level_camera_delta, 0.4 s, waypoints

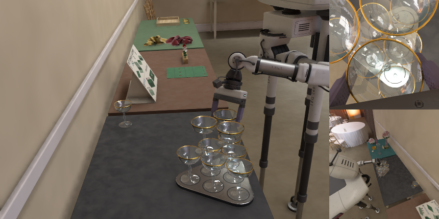R 194 582 1111, -23 93 -29, -77 0 63, 92. Base. Camera 826, -2 43 90, 100 6 0

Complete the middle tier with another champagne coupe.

R500503500500500500494 B500500500
